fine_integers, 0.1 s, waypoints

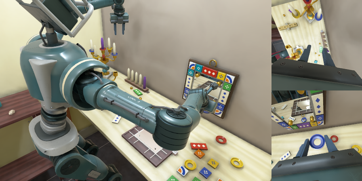R 531 -436 186, 73 6 -68, 9 -100 1, 51. L 522 236 419, 10 19 -98, 89 -45 0, 39. Base. Camera -180 -712 707, 57 63 -53, 75 -66 1
53060,-43591,18576,-28509,-1288,-12404,5098,52225,23649,41927,-25703,-15787,-2888,3932,0,0,0

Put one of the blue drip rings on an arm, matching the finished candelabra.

51691,-39792,19731,-27725,-3482,-12081,4789,52153,23720,41846,-25705,-15784,-2896,3932,8,4,0
